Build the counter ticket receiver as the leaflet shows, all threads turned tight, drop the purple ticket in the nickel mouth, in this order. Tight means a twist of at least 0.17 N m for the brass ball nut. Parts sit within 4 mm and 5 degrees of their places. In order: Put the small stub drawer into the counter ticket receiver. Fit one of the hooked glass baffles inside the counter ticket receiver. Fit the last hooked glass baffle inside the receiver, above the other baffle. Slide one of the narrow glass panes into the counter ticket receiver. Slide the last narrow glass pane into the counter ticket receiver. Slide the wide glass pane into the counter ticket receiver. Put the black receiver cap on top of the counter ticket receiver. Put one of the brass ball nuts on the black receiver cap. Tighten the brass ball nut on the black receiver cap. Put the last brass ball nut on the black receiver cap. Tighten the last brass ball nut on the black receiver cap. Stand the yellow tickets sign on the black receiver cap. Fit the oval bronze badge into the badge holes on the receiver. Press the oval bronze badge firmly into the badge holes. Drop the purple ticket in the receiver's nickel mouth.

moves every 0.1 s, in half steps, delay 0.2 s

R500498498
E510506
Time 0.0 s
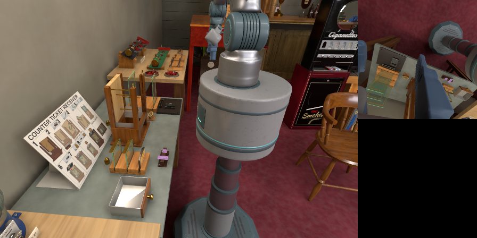C531 R554583557500600499505499400090e557442500

E535522
E568543
E597562
E612571
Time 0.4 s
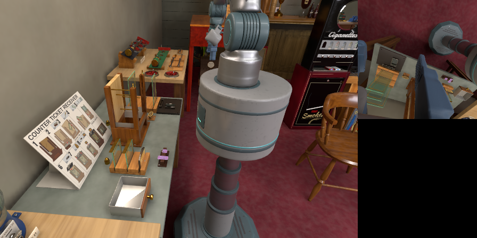C531 R553583557500600499505499400090e557442500

E608568
E585554
E551532
hold
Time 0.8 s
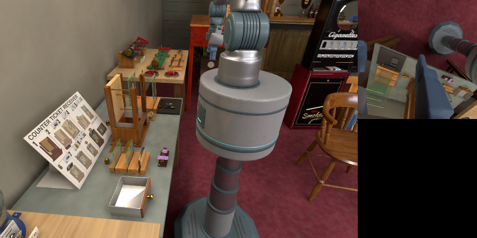C531 R553583557500600499505499400090e557442500

hold
hold
hold
hold
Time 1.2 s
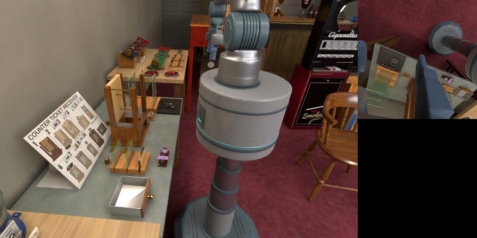C531 R553583557500600499505499400090e557442500

hold
B499499500
B495492500
B488481500
B481469500
B476459500
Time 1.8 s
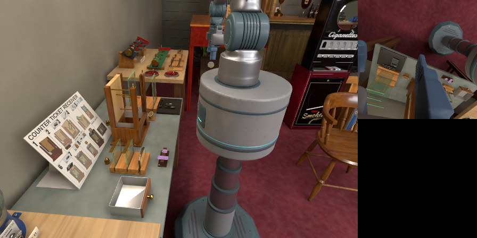C531 R555582560500600500505500400090e559442504

B471452500
B468448500
B468448500
B470450500
